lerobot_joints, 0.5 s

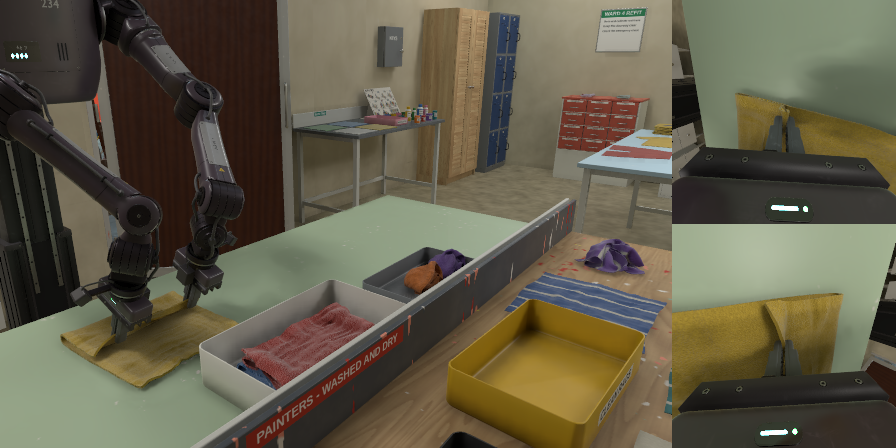R joints 59 -12 -134 25 -63 33 45, 405 -52 31, -41 -2 -91, -91 -5 41, 3. L joints 50 10 -88 38 -76 -8 30, 388 130 30, -41 -2 -91, 91 6 -41, 5. Torso joints 943. Base. Camera 1314 -481 562, -60 74 -31, 78 63 0
{"right_j1.pos": 58.6, "right_j2.pos": -12.2, "right_j3.pos": -134.0, "right_j4.pos": 25.0, "right_j5.pos": -62.7, "right_j6.pos": 32.8, "right_j7.pos": 45.1, "right_grip.pos": 3, "left_j1.pos": 50.1, "left_j2.pos": 10.2, "left_j3.pos": -88.3, "left_j4.pos": 38.0, "left_j5.pos": -76.4, "left_j6.pos": -7.6, "left_j7.pos": 29.7, "left_grip.pos": 4, "t1.pos": 943.1, "forward.pos": 0.0, "left.pos": 0.0, "turn_left.pos": 0.0}

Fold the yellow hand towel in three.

{"right_j1.pos": 59.0, "right_j2.pos": -11.4, "right_j3.pos": -132.5, "right_j4.pos": 26.5, "right_j5.pos": -62.9, "right_j6.pos": 31.0, "right_j7.pos": 45.2, "right_grip.pos": 39, "left_j1.pos": 50.1, "left_j2.pos": 10.2, "left_j3.pos": -88.5, "left_j4.pos": 37.7, "left_j5.pos": -76.4, "left_j6.pos": -7.6, "left_j7.pos": 29.3, "left_grip.pos": 41, "t1.pos": 943.1, "forward.pos": -0.1, "left.pos": 0.0, "turn_left.pos": 0.0}
